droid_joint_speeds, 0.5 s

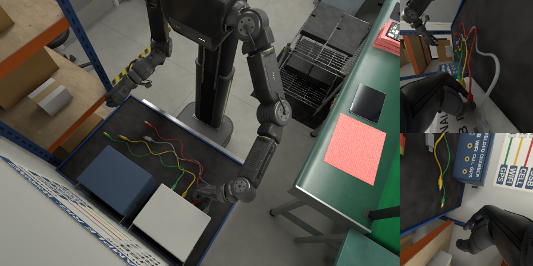R joints 0 -1 -27 124 -45 -76 -27, 472 -158 134, 35 -74 -57, 91 42 0, 13, tips 13 22 105, 13 57 106, 5 37 63, -8 34 56, -18 33 50. L joints 30 46 -24 62 109 -61 -143, 595 357 60, 75 -13 -65, 17 99 0, 3, tips 16 -29 104, 13 -51 106, 5 -38 53, -8 -36 47, -18 -35 43. Torso joints 916. Base. Camera 718 435 958, -37 -23 -90, -57 82 3

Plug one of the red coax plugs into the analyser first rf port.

[-0.01, 0.00, 0.00, 0.01, -0.01, 0.00, 0.00, 0.84, 0.000, 0.000, 0.000, 0.000, 0.000, 0.000, 0.000, 0.000, 0.000, 0.000, 0.000, 0.000, 0.000, 0.000, 0.000, -0.13, 0.31, -0.09, 0.58, -0.19, 0.19, 0.86, 0.84, -0.006, 0.018, 0.000, -0.001, -0.016, -0.002, 0.000, 0.002, 0.006, 0.000, 0.005, 0.005, -0.001, 0.002, 0.006, 0.000, 0.001, 0.000, -0.002]
